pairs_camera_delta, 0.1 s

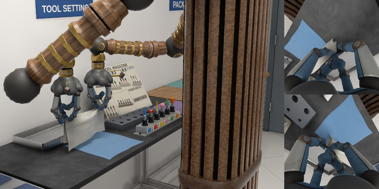R -198 56 1811, 0 97 23, -54 20 -82, 0, tips 0 -39 179, 10 0 177, 0 -26 113, -9 0 177. L -310 98 1644, 1 97 24, -55 20 -81, 0, tips 0 40 179, 8 -1 176, 0 26 113, -11 0 178. Base. Camera 648, 0 -97 -24

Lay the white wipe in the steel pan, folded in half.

R: position x=-11 y=-1 z=+11 rotation rx=+0.2 ry=+0.0 rz=+0.0 thumb thumb_x=+0 thumb_y=+0 thumb_z=+0 index index_x=-9 index_y=+0 index_z=-5 middle middle_x=+0 middle_y=+0 middle_z=+0 ring ring_x=+8 ring_y=+0 ring_z=-5 | L: position x=-9 y=+0 z=+11 rotation rx=+0.4 ry=+0.0 rz=+0.0 thumb thumb_x=+0 thumb_y=+0 thumb_z=+0 index index_x=-7 index_y=+0 index_z=-4 middle middle_x=+0 middle_y=+0 middle_z=+0 ring ring_x=+10 ring_y=+0 ring_z=-6 | base forward=+0 left=+0 turn_left=+0.0
